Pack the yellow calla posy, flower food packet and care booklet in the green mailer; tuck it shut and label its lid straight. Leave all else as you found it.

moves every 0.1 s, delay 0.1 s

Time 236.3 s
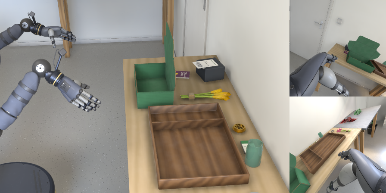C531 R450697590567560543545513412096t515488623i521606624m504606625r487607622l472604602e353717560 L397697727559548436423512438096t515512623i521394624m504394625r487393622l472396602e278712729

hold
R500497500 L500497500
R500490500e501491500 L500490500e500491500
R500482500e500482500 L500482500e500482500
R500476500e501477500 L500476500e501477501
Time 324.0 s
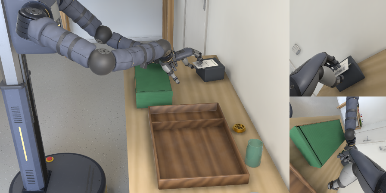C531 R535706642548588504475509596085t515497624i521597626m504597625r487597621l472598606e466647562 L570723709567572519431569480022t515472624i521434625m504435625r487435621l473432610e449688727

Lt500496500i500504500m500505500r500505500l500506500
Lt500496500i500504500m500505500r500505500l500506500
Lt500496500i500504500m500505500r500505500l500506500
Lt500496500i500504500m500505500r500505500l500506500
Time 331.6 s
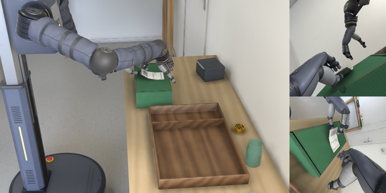C531 R530709650548588504475509596085t515497624i521597626m504597625r487597621l472598606e467647565 L501713674585553502447585500021t516472624i520436625m504436625r488438621l472434610e405705742

R489508519 L501497500t499507499
R490508518 L501498500t499504500i501499500m501499500
R491508517 L501498501t499501501r500499500
R493508512 Lt499499501
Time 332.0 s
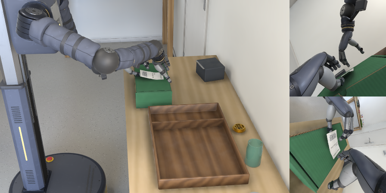C531 R526713658548588504475509596085t515497624i521597626m504597625r487597621l472598606e469649569 L502713674585553501447585500033t515481623i521433625m504433625r488432622l472430610e405705742

R495509507 Lt499497501
R497508503 L500500500t499496500
R499507501 Lt499496500
R500504500 Lt499496500
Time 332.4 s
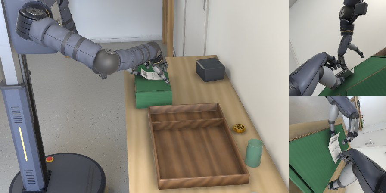C531 R524716660548588504475509596085t515497624i521597626m504597625r487597621l472598606e469651571 L502712674585553501447585500031t515478624i521432625m504432625r488432622l472430610e405705742

R500503500
Lt500498500
hold
L500500500
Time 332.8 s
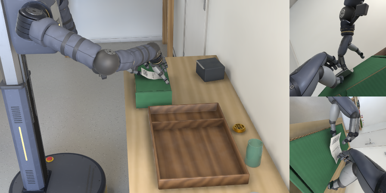C531 R524716661548588505475509596085t515497624i520597626m504597625r487597621l472598606e469652571 L502712674585553502447585500027t514475624i521432625m504432625r488432622l472430610e405705742

L499500500t501499500
L497500500
Ri501501499 L495500500
L492500499
